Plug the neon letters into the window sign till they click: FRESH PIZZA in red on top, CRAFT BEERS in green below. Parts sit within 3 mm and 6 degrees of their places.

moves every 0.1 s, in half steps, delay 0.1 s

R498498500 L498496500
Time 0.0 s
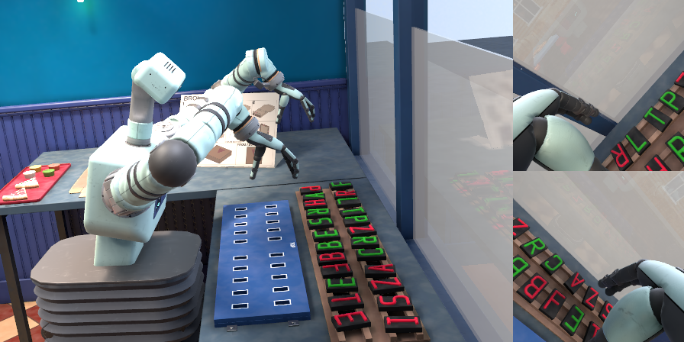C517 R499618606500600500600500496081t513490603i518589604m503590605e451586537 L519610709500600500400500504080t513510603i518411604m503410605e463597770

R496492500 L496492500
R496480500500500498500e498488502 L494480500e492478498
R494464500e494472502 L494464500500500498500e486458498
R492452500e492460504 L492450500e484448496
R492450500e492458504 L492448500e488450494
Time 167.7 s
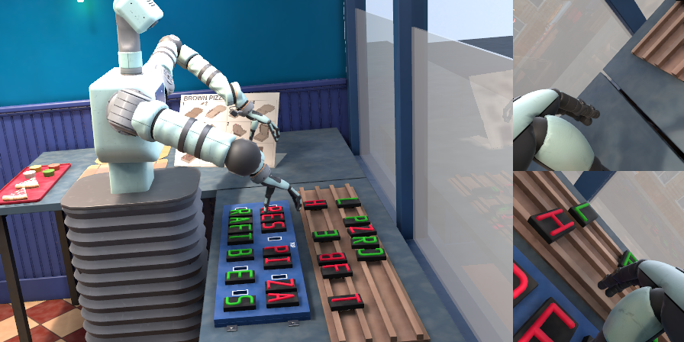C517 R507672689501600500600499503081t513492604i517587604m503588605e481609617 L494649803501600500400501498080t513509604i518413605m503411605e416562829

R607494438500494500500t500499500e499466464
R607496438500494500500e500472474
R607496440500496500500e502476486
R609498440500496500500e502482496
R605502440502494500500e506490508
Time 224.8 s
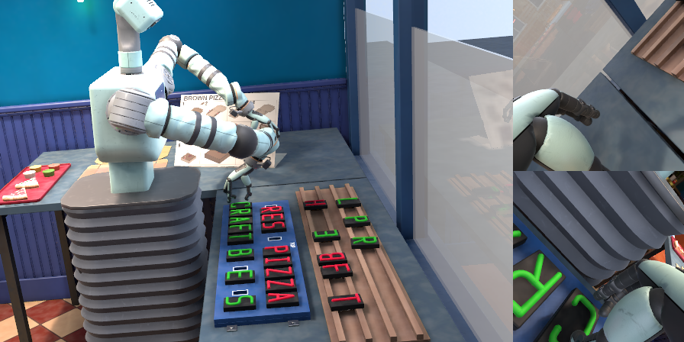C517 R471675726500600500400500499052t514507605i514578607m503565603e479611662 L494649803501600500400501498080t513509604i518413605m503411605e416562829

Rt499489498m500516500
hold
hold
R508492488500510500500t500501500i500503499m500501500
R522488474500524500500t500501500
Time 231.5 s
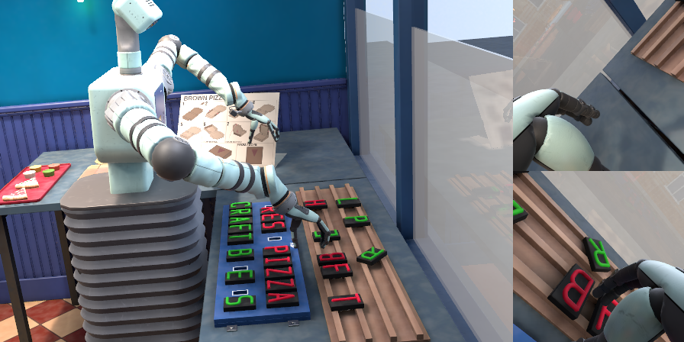C517 R519669616501600499600499496054t513507605i517573606m503573605e447593570 L494649803501600500400501498080t513509604i518413605m503411605e416563829

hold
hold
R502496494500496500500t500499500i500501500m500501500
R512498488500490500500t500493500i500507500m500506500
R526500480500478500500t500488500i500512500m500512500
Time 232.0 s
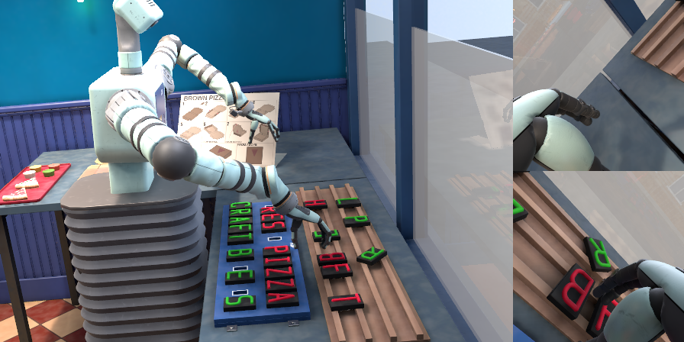C517 R519669616500600499600500498056t513505604i517574606m503574605e447593570 L494649803501600500400501498080t513509604i518413605m503411605e416562829

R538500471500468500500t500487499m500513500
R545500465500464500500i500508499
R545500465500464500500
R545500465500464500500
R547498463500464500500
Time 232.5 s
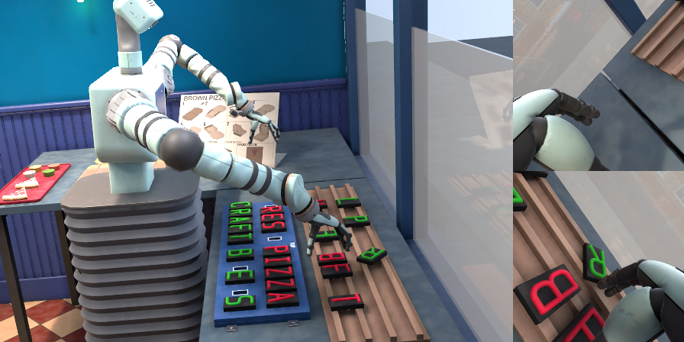C517 R531671608499600500596501528081t513491604i518587605m503588605e451589572 L494649803501600500400501498080t513509604i518413605m503411605e416563829

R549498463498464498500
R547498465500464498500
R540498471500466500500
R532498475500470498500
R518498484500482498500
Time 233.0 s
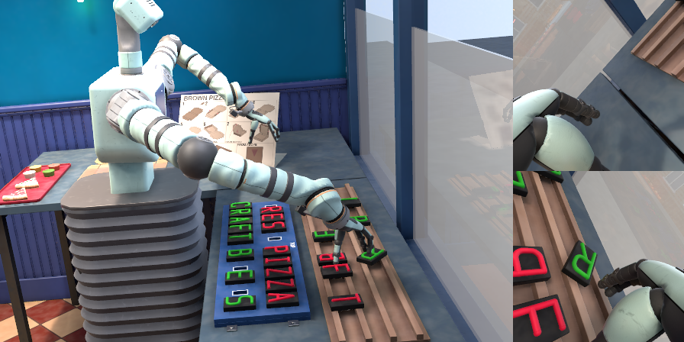C517 R544671598500600500582501557081t513491604i518588604m503588605e459596578 L494649803501600500400501498080t513509604i518413605m503411605e416562829

R508498492500492498500
R502496496500496500500
hold
hold
B500500501
B500501511
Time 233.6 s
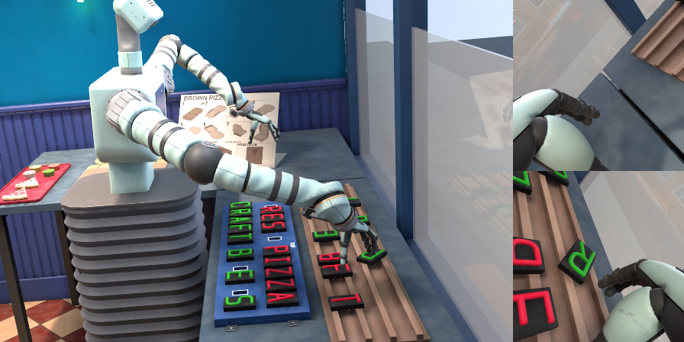C517 R546671597500600500578500563081t513491604i518588604m503588605e462600582 L494649803501600500400501498080t513509604i518413605m503411605e416562829

B499503528
B499505542
B499506545
B499505537
B500502519
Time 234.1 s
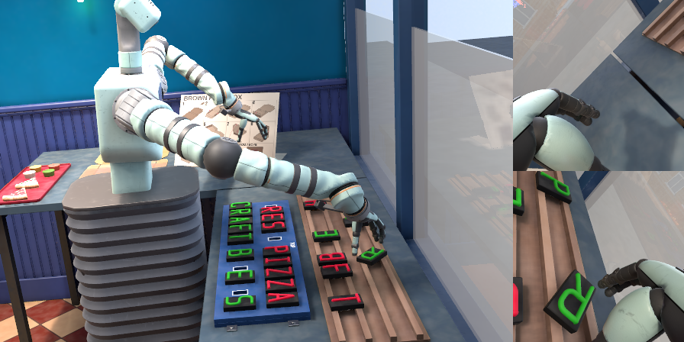C517 R555671615500600500571500571081t513491604i518588604m503588605e473600591 L481649814501600500401501487080t513509604i518413605m503411605e401562832

hold
hold
hold
hold
hold
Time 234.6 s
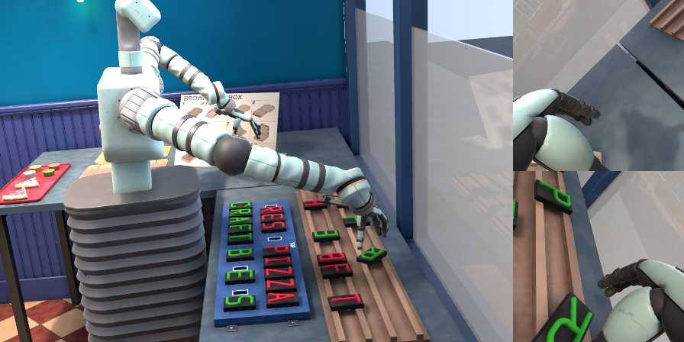C517 R558671620500600500568500573081t513491604i518588604m503588605e477600594 L478648817501600501401501484080t513509604i518413605m503411605e396562832

hold
hold
hold
hold
R498510500
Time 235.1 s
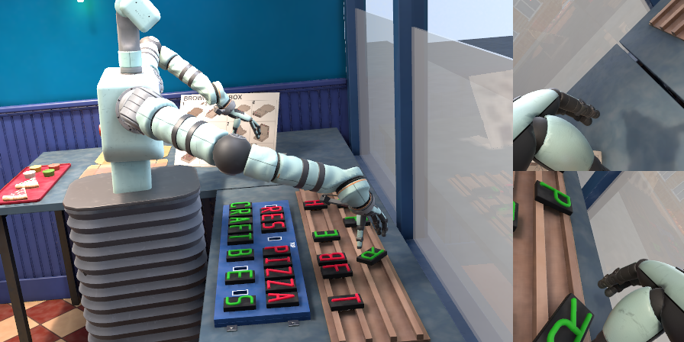C517 R558671621500600500568500573081t513491604i518588604m503588605e477600594 L477649817501600500401501484080t513509604i518413605m503411605e396562832

R497520504500498500500
R497526504
R500526502
R498524500
R498520500
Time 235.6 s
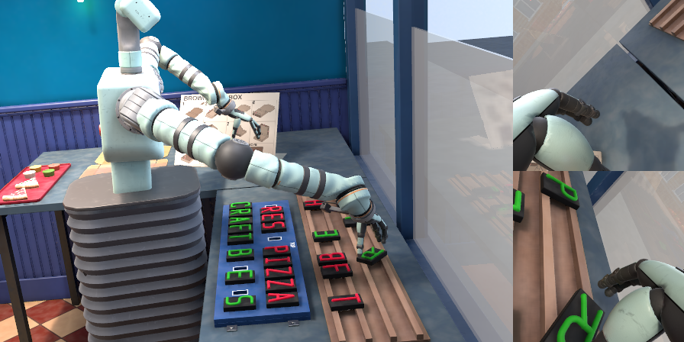C517 R558677621500600500568500574081t513491604i518588604m503588605e478604597 L477649817501600500401501484080t513509604i518413605m503411605e396562832

R498512500
R498506500
hold
R498498500
hold
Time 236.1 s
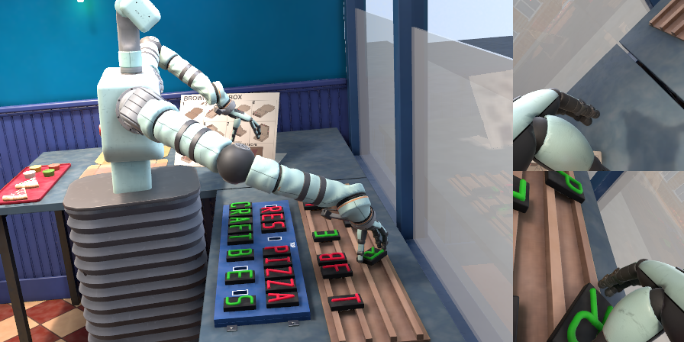C517 R558681621500600500568500574081t513491604i518588604m503588605e478607599 L477649817501600500401501484080t513509604i518413605m503411605e396562832

hold
R499500496t500506501i500494501m500498500
R499502494t500512501i500489501m500492500
Rt500513501i500487501m500488500
Rt500503500i500498500m500488500
Rt500515501i500491501m500498500
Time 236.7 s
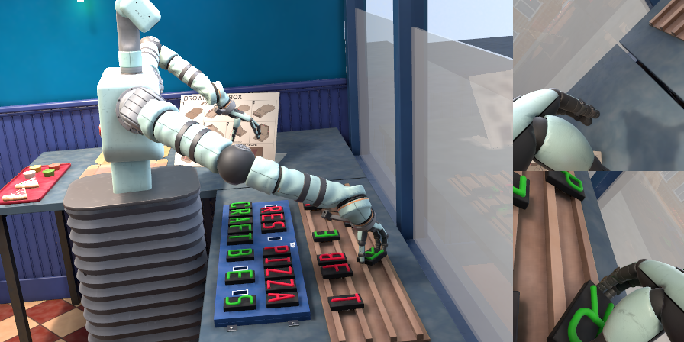C517 R558681620500600500568500574070t513498604i518580605m503580605e478608599 L477649817501600500401501484080t513509604i518413605m503411605e396562832

R498494500t501533499i500481501m500495500
R498482500t502547493i499471499m500489500
R494470499500498498500t503544493m500487500
R483456495500490498500t503543492i499468498m500484499
R467450489500476500500
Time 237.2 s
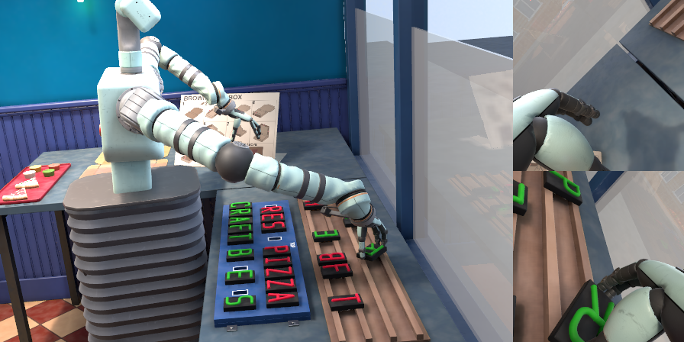C517 R558677620500600500566500575068t512501605i517581605m503582606e477606597 L477649817501600500401501484080t513509604i518413605m503411605e396562832

R437458476500452502500
R407472463500428502500e466484460
R393486459500416500500e467488464
R391494458502414500500e466502472
R389498458502414502500e467506477
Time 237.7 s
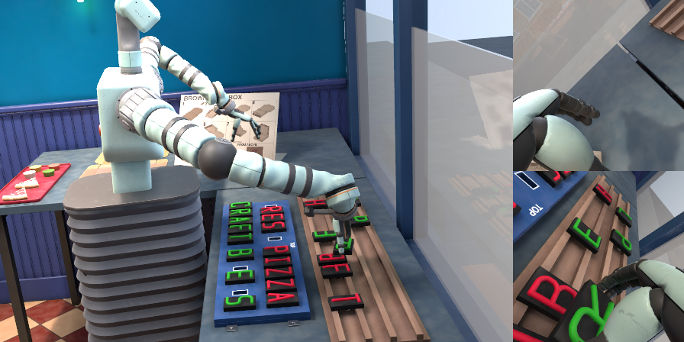C517 R537670612501600499515501599067t512501605i518581605m503582605e469600586 L477649817501600500401501484080t513509604i518413605m503411605e396562832

R390500456500412502500e469496477
R389498458500412502500e472486475
R389498458500412502500
R389498458500412502500
R387498458499412504500
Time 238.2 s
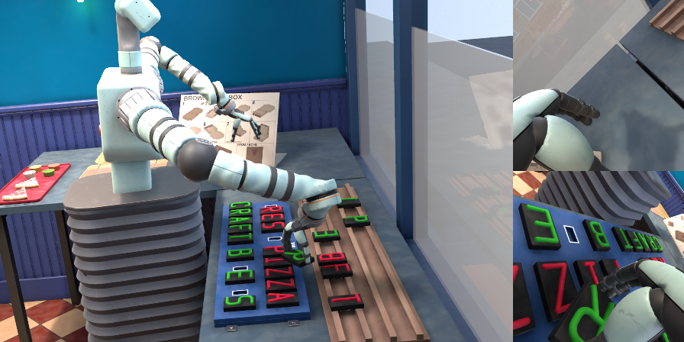C517 R507670601502600500438501579067t512501605i518581605m503582605e459597578 L477649817501600500401501484080t513509604i518413605m503411605e396563832

R387502458499412504500
R391504458500416502500
R402508464500424502500
R418512469500436502500
R445512479500456502500
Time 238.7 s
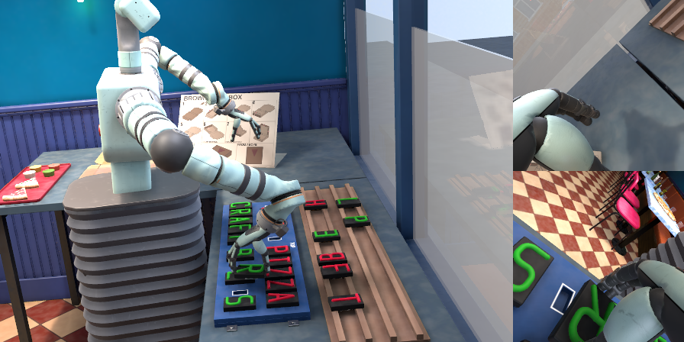C517 R480672590501600500401501515067t512501605i518581605m503582605e447589571 L477649817501600500401501484080t513509604i518413605m503411605e396563832

R469510489500476502500
R486504496
hold
Rt504543491i499468497
hold
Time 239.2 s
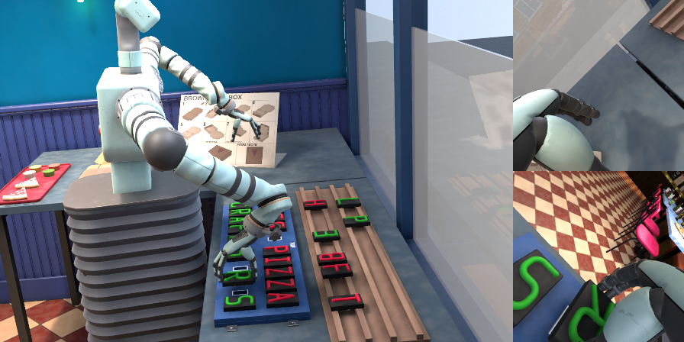C517 R474674588501600500400501499067t512501605i518581605m503582605e443587569 L477649817501600500401501484080t513509604i518413605m503411605e396563832

R498498500
R501504496
R501510492500500502500
R501510492
R501510496
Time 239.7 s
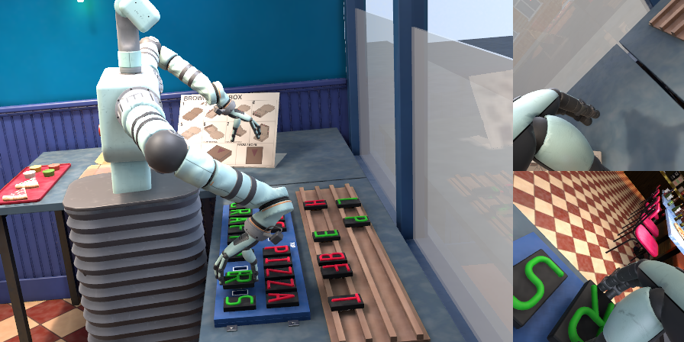C517 R474675587499600500400499499067t513501605i517580605m503581605e444589570 L477649817501600500401501484080t513509604i518413605m503411605e396563832

R500510500
R498510500
R498512500
R498512500
R498510500
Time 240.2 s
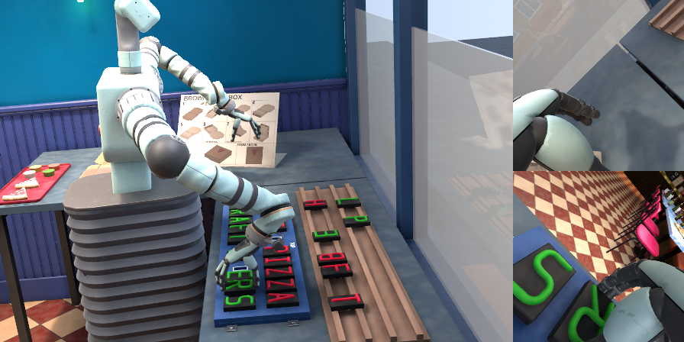C517 R475679586499600500400499499067t513501605i517580605m503581605e444592570 L477649817501600500401501484080t513509604i518413605m503411605e396563832

R498510500
R498512500
R498516500
R498516498
R500518498t502544491i500470498m501486499
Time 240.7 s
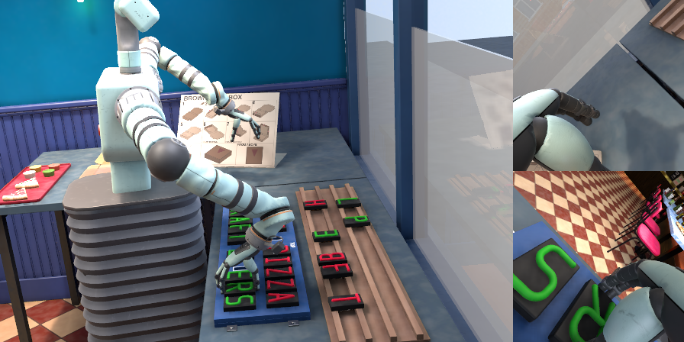C517 R474681587500600499400500499067t513500605i517580605m503581605e444594571 L477649818501600500401501484080t513509604i518413605m503411605e396563832

hold
R500518498
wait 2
R498508498t501534496i500477500m500489500
R498500500t500512500i500492501m500496500
R498498500t500499500i500501500m500501500
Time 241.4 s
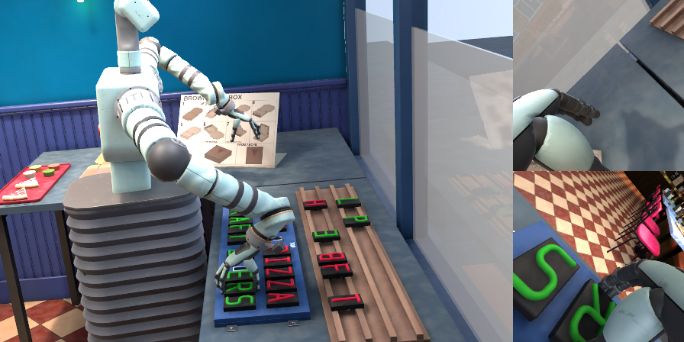C517 R474681587499600499400499499068t514501605i518581605m503581605e445594571 L477649818501600500401501484080t513509604i518413605m503411605e396563832

R498494500t500499500i500501500m500501500
R498484500t500499500i500502500m500502500
R500472500500502500500t500499500i500502500m500502500
R506462503500510500500t500494500i500505500m500505500
R513460506500524500500t500491499i500505499m500506500
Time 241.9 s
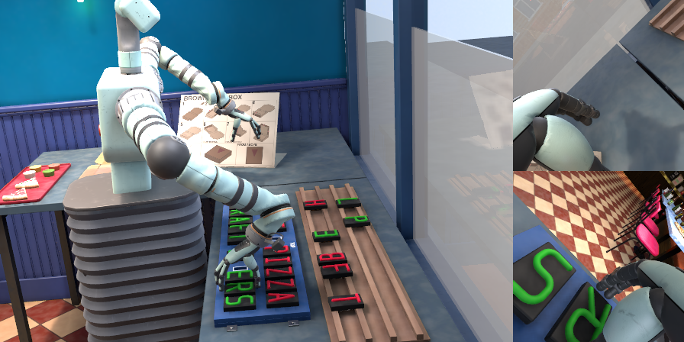C517 R475678587499600500400499500073t513498604i518584605m503584605e444592570 L477649817501600500401501484080t513509604i518413605m503411605e396563832

R531468509500550500500t500494499
R547478512500574500500i500501500m500501500
R554488515500586500500i500499500m500499500
R556494515500588500500
R554498517500588498500
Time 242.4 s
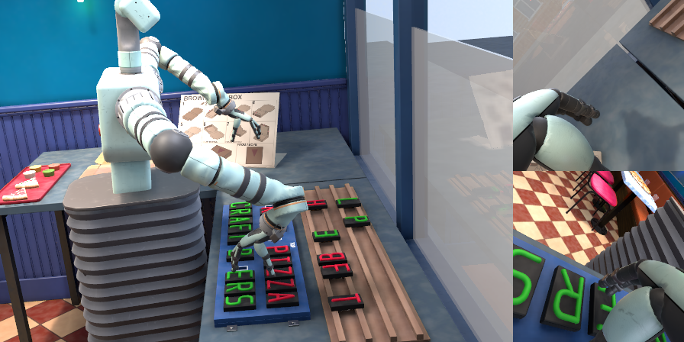C517 R485671590499600500414499550081t513491604i518589604m503589605e447590571 L477649817501600500401501484080t513509604i518413605m503411605e396563832

R554498517500590498500
R556498515500590498500t499500500e494496499
R556498515500588498500e494492497
R556498517498588498500e487496494
R554498517500590498500e479500493
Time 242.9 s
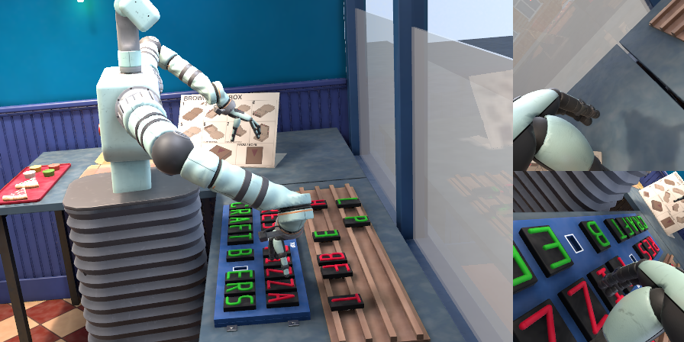C517 R501671594499600500480500598081t513490603i518587604m503589605e447590571 L477648817501600500401501484080t513509604i518413605m503411605e396562832

R554496515500590498500
R554498517498590498500
R556500519498590498500
R554498517498586498500
R542498515498570498500
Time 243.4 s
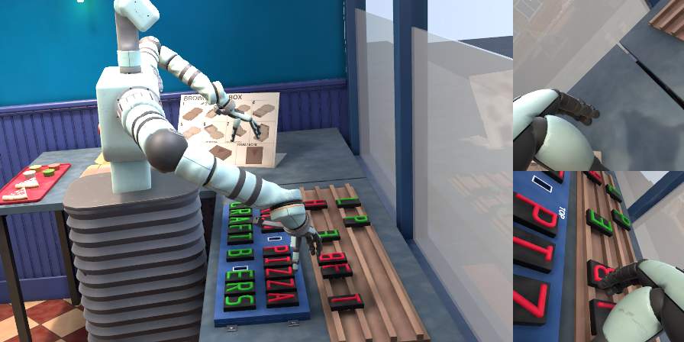C517 R516671598499600500561501579081t513490603i518587604m503589605e445588570 L477649817501600500401501484080t513509604i518413605m503411605e396563832

R533496511501552496500
R527498510500544498500
R523500510500542500500
R529502511500548500500
R535506512500554498500
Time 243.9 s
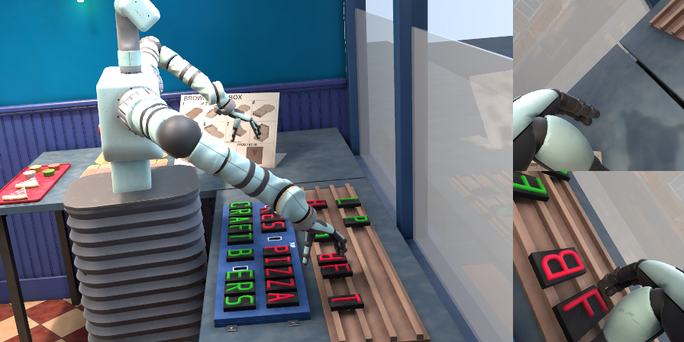C517 R526672601499600500593501537081t513490603i518587604m503589605e452582573 L477649817501600500401501484080t513509604i518413605m503411605e396563832

R530506505498546498500
R518504501498530498500
R506502501498514498500
R500500500
hold
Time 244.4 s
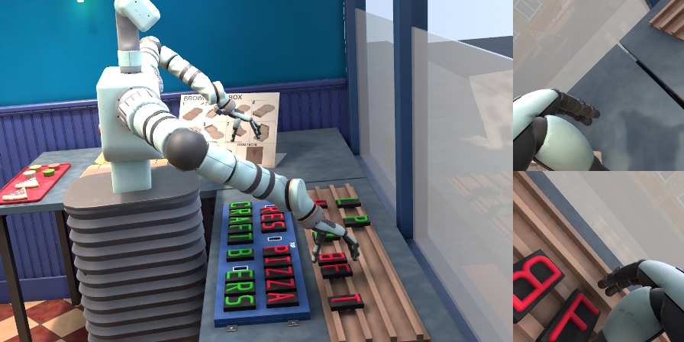C517 R533674603500600500600500505081t513490603i518587604m503589605e454590574 L477649817501600500401501484080t513509604i518413605m503411605e396562832

hold
hold
hold
hold
R498498502
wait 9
R500508498502502500500
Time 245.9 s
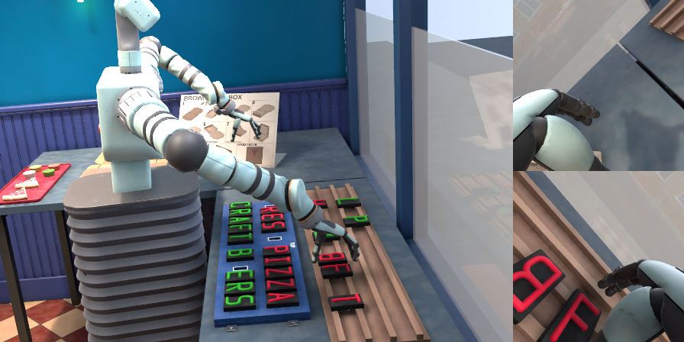C517 R533674603500600500600500505081t513490603i518587604m503589605e454590574 L477649817501600500401501484080t513509604i518413605m503411605e396562832

R501520496
R500522498
R500518500
R498512500
R498508500
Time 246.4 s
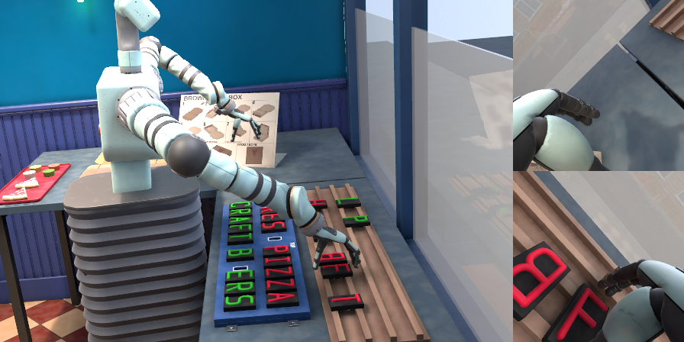C517 R533679603500600501600500504081t513490603i518587604m503589605e454594575 L477649817501600500401501484080t513509604i518413605m503411605e396563832

hold
hold
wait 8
R498500500t500509501i500491501m500494500
R498502500t500515501i500486501m500488500
Ri500492501m500487501
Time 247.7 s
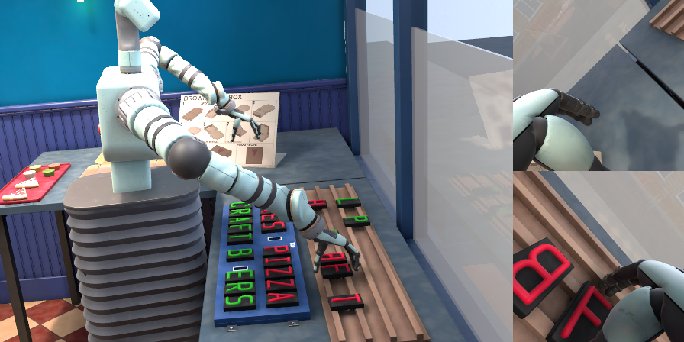C517 R533680603500600500600500504081t513492604i518585605m503587605e454595575 L477649817501600500401501484080t513509604i518413605m503411605e396562832

R498498500t500501500i500498500m500500501
Rt501517501i500488501m500498500
R498494500t501533499i499477500m500491500
R498482500t503545494i499469498m500486499
R498470502m500486499
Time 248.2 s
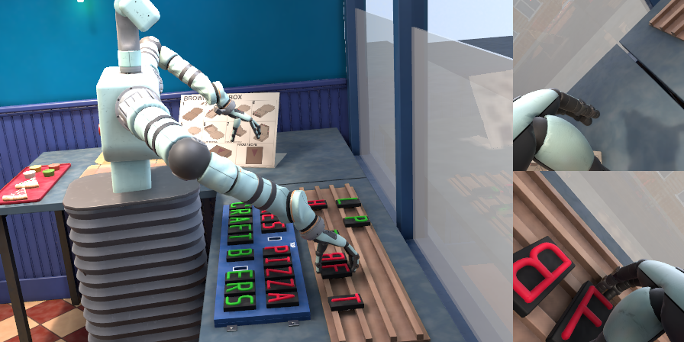C517 R533681603500600500600500504069t513499605i518580605m503581605e454595575 L477649817501600500401501484080t513509604i518413605m503411605e396563832

R494458515t503544492i499468497m501484499
R488452537
R476460571
R467474602
R463486618
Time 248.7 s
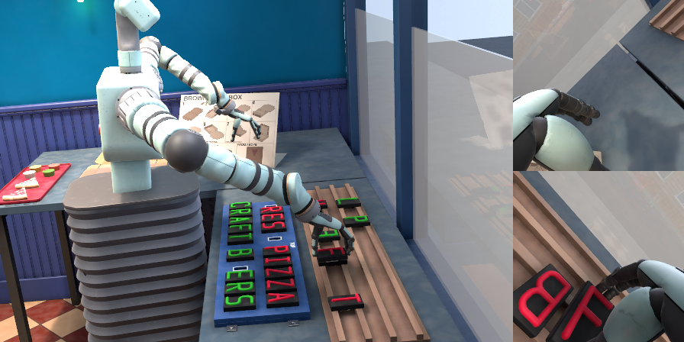C517 R531671611500600500600500504067t513500605i518579605m504580605e454591574 L477649817501600500401501484080t513509604i518413605m503411605e396562832

R462494624e532544525
R462498624500502500500e539552535
R462498622e542560543
R462496622e544564554
R460498623e546568566
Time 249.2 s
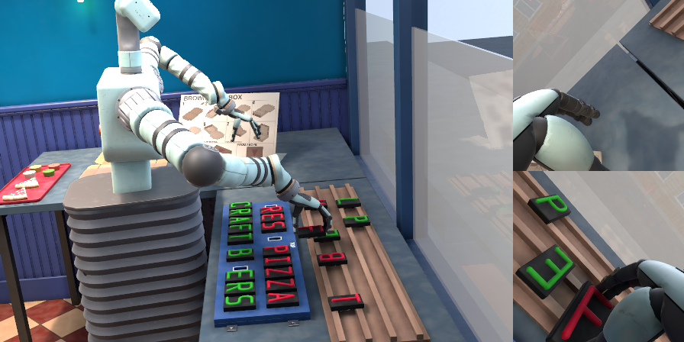C517 R521670645500600500600500503067t513500605i518579605m504580605e462603582 L477649817501600500401501484080t513509604i518413605m503411605e396563832

R460496621e544568578
R462496622e542566590
R460498621e537562601
R460498621e531558610
R460498621500502500500e524552617
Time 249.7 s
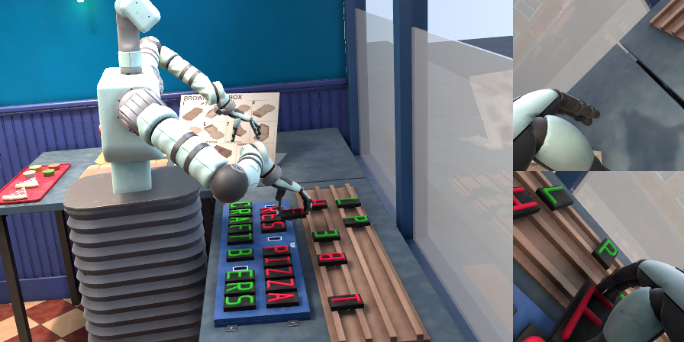C517 R510670679500600500600500503067t513500605i518579605m504580605e473622604 L477649817501600500401501484080t513509604i518413605m503411605e396562832

R463498620e513546622
R462500622e504538624
R461504617e497530621
R465508606e493518608
R470510588e490508590
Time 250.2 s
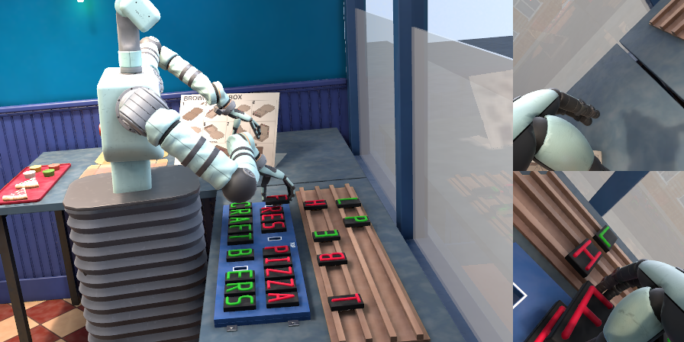C517 R500671713500600499600500502067t513500605i518579605m504580605e476633637 L477649818500600500401501484080t513509604i518413605m503411605e396563832

R479510555e491502557
R490506527e495500530
R497502508e500500512
R498500500502500500500e501500504
Re500498500
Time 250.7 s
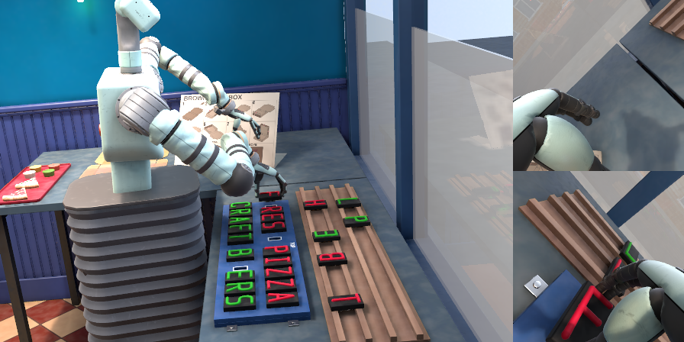C517 R496673727500600499600500502067t513500605i518579605m504580605e474635651 L477649818501600500401501484080t513509604i518413605m503411605e396563832

hold
R498498498
R499506496500502500500
R499516496500504500500
R499518496
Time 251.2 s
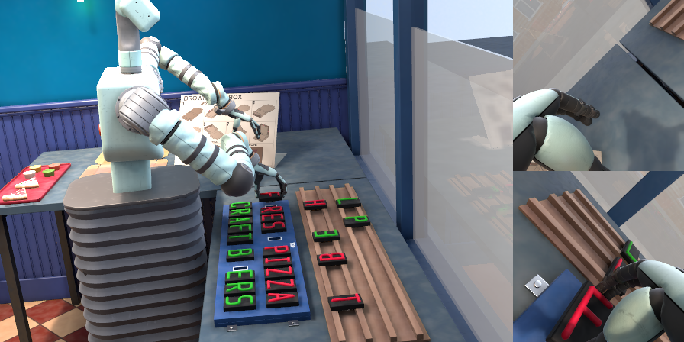C517 R496674727500600500600500501067t513500605i518579605m504580605e474635651 L477649818501600500401501484080t513509604i518413605m503411605e396562832

R498514498
R498510498
R498510498
R498510498
R498510498
